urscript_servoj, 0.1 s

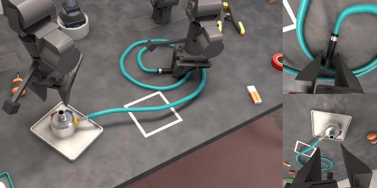R joints 22 11 87 82 77 -114, 375 -172 143, -8 22 -97, -69 -71 -10, 53. L joints 10 5 125 50 89 76, 305 208 12, -1 -2 -100, -91 41 0, 37. Camera 913 -264 800, -55 33 -77, 45 89 6
servoj([0.3879, 0.1880, 1.5120, 1.4336, 1.3397, -1.9905]) # right
rq_move(73) # right
servoj([0.1809, 0.0878, 2.1857, 0.8741, 1.5511, 1.3321]) # left
rq_move(130) # left

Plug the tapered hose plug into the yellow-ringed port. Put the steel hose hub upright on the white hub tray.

servoj([0.1821, 0.0887, 2.1840, 0.8754, 1.5524, 1.3354]) # left
rq_move(145) # left
